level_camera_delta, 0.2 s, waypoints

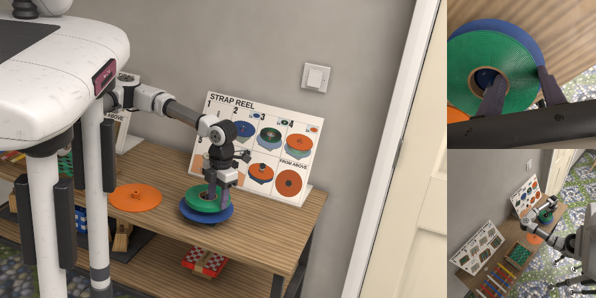R 53 796 1256, 1 100 -1, 63 -2 -78, 45. Base. Camera 872, 4 44 90, 100 -9 0

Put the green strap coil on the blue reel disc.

R498504497500500501488 B500500500
